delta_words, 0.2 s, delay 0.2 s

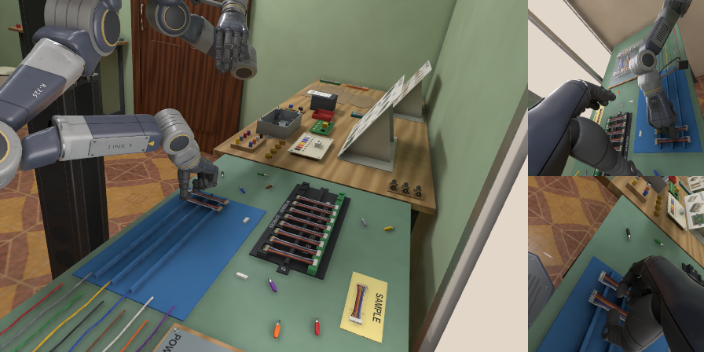R -119 465 797, 0 100 1, 36 -1 93, 8, tips 18 30 106, 18 63 108, 7 43 74, -10 40 66, -22 39 60. L -81 172 933, 1 97 -26, -5 26 97, 96, tips 15 12 123, 21 -106 124, 4 -106 125, -13 -107 122, -28 -104 102. Base. Camera 490, 5 44 90, 99 -12 0

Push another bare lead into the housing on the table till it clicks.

R left 8 down 16 away 4 tipaway 0 open 1t500499500i500500500m500500500r500500500l500500500 L right 0 B500500500
